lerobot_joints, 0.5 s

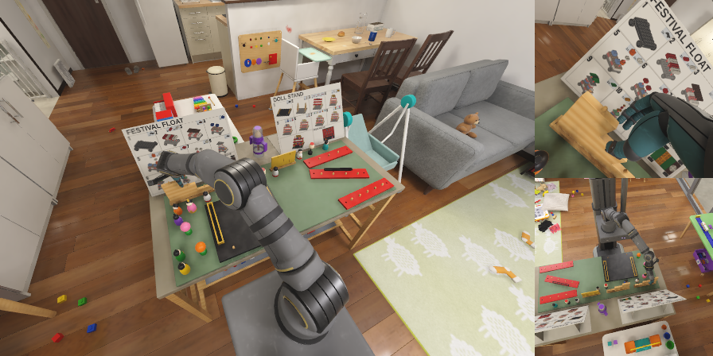R joints -14 52 17 67 -48 35 54, 639 217 118, 0 0 -100, 100 -2 0, 29, tips 13 18 105, 18 60 105, 3 60 105. Torso joints 508. Base. Camera 11 126 728, 60 -28 -74, -42 -91 0
{"j1.pos": -13.6, "j2.pos": 51.8, "j3.pos": 16.9, "j4.pos": 66.6, "j5.pos": -48.1, "j6.pos": 35.5, "j7.pos": 54.5, "grip.pos": 36, "thumb_x.pos": 12.6, "thumb_y.pos": 18.3, "thumb_z.pos": 104.5, "index_x.pos": 17.7, "index_y.pos": 60.0, "index_z.pos": 105.3, "middle_x.pos": 3.5, "middle_y.pos": 60.1, "middle_z.pos": 105.1, "t1.pos": 508.1, "forward.pos": 0.0, "left.pos": 0.0, "turn_left.pos": 0.0}

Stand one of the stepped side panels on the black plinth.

{"j1.pos": -15.1, "j2.pos": 55.1, "j3.pos": 13.9, "j4.pos": 67.9, "j5.pos": -49.8, "j6.pos": 31.3, "j7.pos": 58.2, "grip.pos": 36, "thumb_x.pos": 13.0, "thumb_y.pos": 17.9, "thumb_z.pos": 104.2, "index_x.pos": 17.7, "index_y.pos": 60.2, "index_z.pos": 105.4, "middle_x.pos": 3.5, "middle_y.pos": 59.8, "middle_z.pos": 105.3, "t1.pos": 508.1, "forward.pos": 0.0, "left.pos": 0.0, "turn_left.pos": 0.0}
